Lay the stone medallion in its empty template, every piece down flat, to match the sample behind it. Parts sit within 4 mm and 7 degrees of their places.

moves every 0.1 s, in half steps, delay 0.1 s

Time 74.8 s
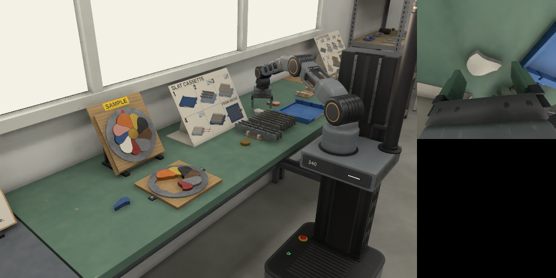C526 R569679730500600499599500487089e601601657

R497530500
R500522500
R500512500500500500465
hold
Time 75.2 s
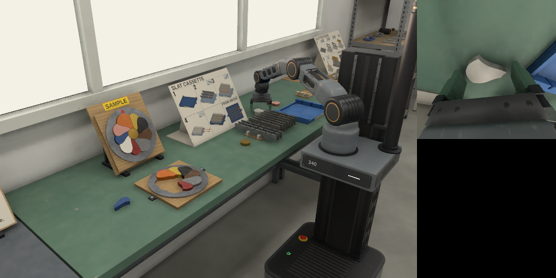C526 R569683730500600499599500487089e601604658

hold
R500500500
hold
hold
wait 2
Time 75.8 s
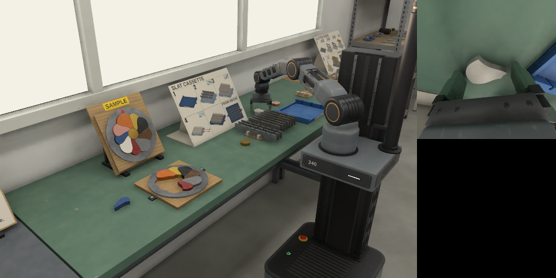C526 R569684730500600499599500487082e601604658

hold
hold
hold
hold
R500488500
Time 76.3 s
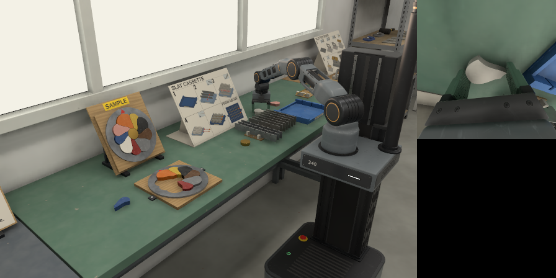C526 R569684730500600499599500487072e601604658

R500474500
R499444496501498502500
R495422488500494500500
R488412463500484500500
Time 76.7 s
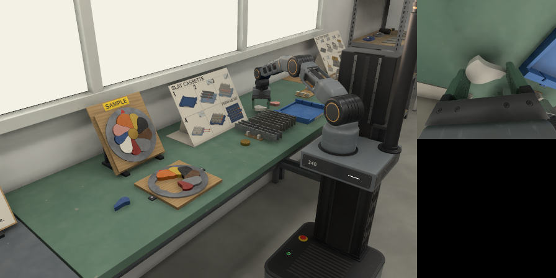C526 R569673729500600499599500489072e602597656

R477422436500472500500
R467446408500458500500
R460472390499450498500
R456492383499446498500
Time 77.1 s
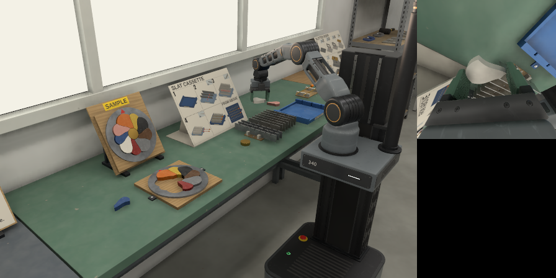C526 R564662715500600500599500511072e601584647

R455498381500446500500
R456500380500446500500
R456500380499446498500
R456500380499444498500
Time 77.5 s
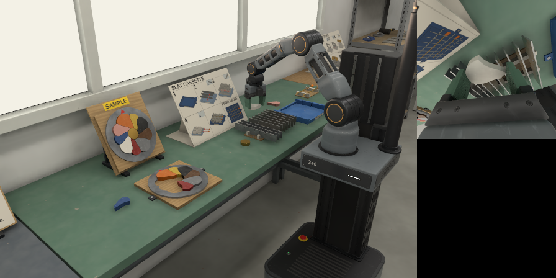C526 R554661687500600500585499553072e599569630

R456500380497444500500
R456500380498446501500
R455500381498446501500
R455500381500444500500
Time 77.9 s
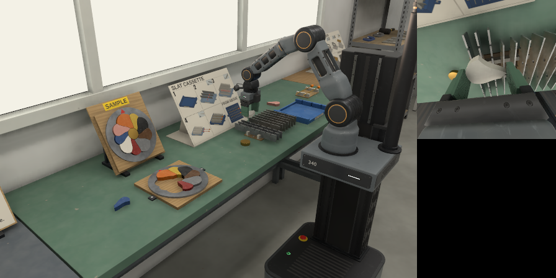C526 R545662662500600500558500581072e598563618

R455504381500446500500
R459516389499450498500
R464528402497456500500
R475530433498468501500
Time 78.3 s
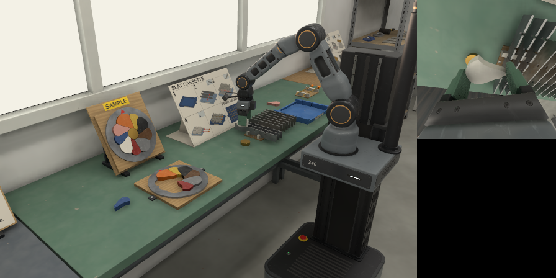C526 R537664639501600500525500597072e594561609

R485524463498482501500
R493514485
R496506495500498500500
hold
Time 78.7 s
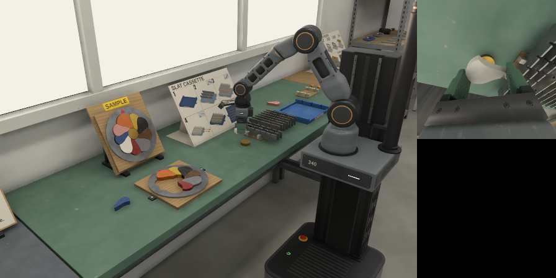C526 R535668634501600500517500598072e592562608

hold
hold
B506500500
B515500500
B527500501
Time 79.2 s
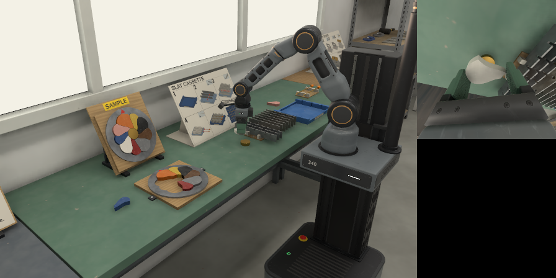C526 R534668634500600500517500599072e592562607

B537500501
B546500501
B554500501
B561500501
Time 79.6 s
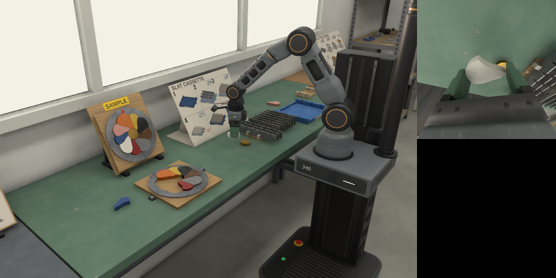C526 R523668621500600500517500599072e578562592

B566500501
B569500502
B570500502
B569500502
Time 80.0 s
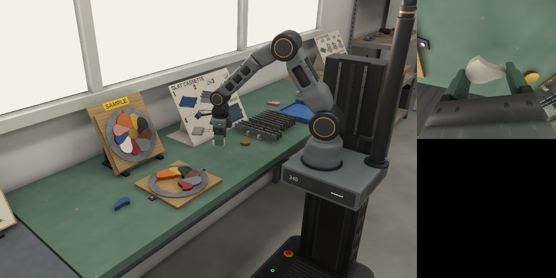C526 R507668603501600500517500599072e564562576

B566500501
B561500501
B554500501
B547500501
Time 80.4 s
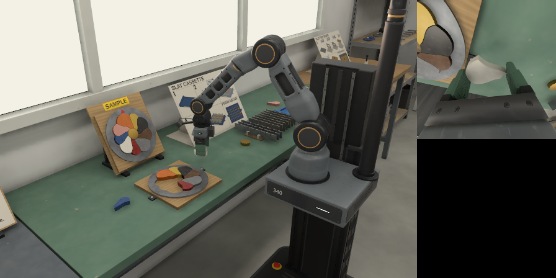C526 R488668582501600500516500599072e546562555

B538500501
B527500500
B515500500
hold
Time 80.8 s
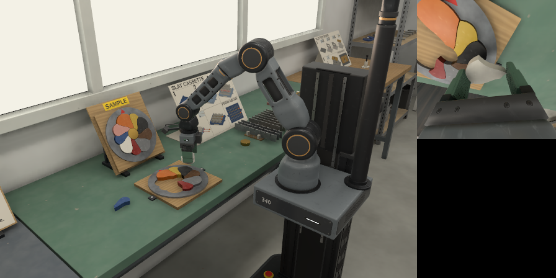C526 R476668568501600500516500599072e534562542

hold
hold
hold
R497500490500496500500
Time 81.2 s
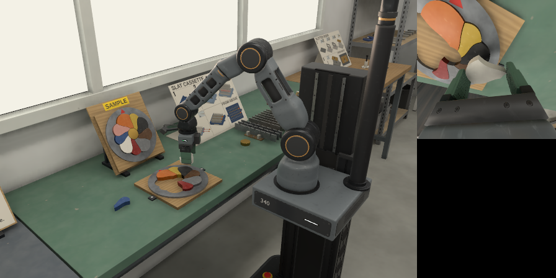C526 R476668568501600500516500599072e534562542

R491500474500488500500
R476498437500472500500
R464498403500456500500
R457500382500446500500
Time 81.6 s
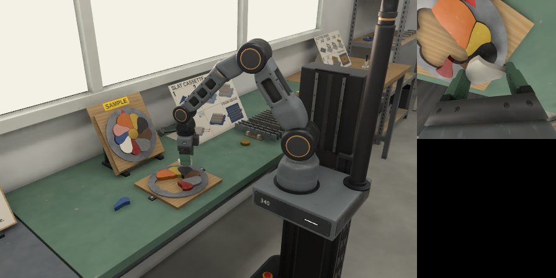C526 R474668562501600500506500600072e533562540

R457504382500446500500
R467518410498458501500
R480530444498474501500
R491530476
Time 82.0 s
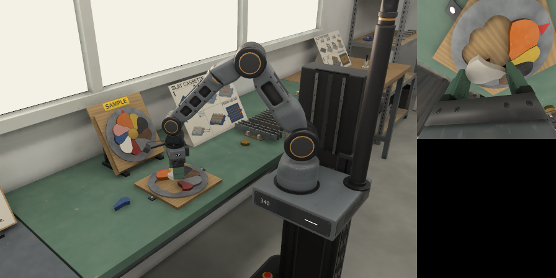C526 R466669540501600501471499596072e529563531

R496522493500496500500
R500512500
hold
hold
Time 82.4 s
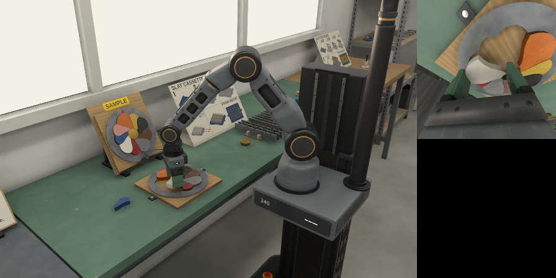C526 R465674537501600500466500594072e525566530

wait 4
R500502500
R499506498
R499510498
R500510500
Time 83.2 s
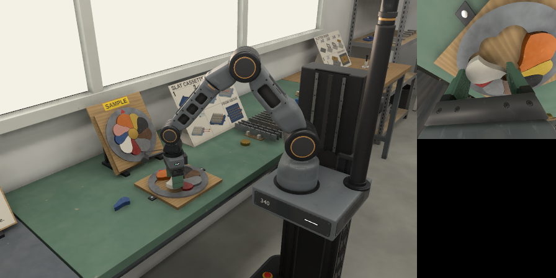C526 R465675536500600500466500594072e524566530

R500508500
R500506500
R500504500
R501504502
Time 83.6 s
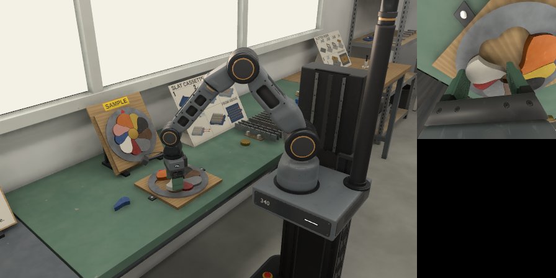C526 R465677536500600500466500594072e524567530

R503506503
R501506502
R502506499
R502504499
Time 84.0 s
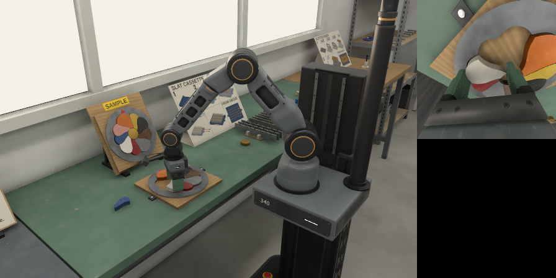C526 R465678537500600500466500594072e523567530

R500506500
R500506500
R500506497
R500504497
